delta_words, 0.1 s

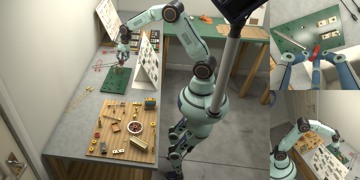R -74 828 1317, -14 99 3, 83 10 54, 5, tips 0 -14 146, 6 7 143, -5 7 144. Base. Camera 1853, 2 65 76, 100 -3 0

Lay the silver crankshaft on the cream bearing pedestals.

R right 5 down 12 away 29 tipnear 2 cw 18 tipleft 1 close 5t500517490i488490491m513489490 B500500500
